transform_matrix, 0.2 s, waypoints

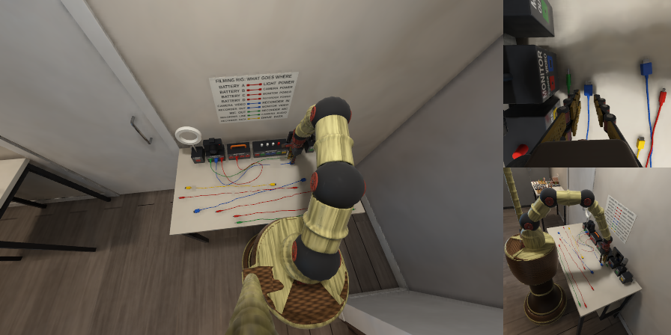R 621 -160 56, 0 -2 -100, -100 -3 0, 29. Base. Head -6 61. Camera 46 182 1051, 48 -5 -88, -11 -99 0
matrix: 0.028 -1.000 0.003 0.621 -0.999 -0.028 -0.022 -0.160 0.022 -0.002 -1.000 0.056; gripper: 0.029
base: 0.000 0.000 0.000
head: -0.109 1.065

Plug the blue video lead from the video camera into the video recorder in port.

matrix: 0.032 -0.999 0.003 0.622 -0.999 -0.032 -0.023 -0.158 0.023 -0.002 -1.000 0.055
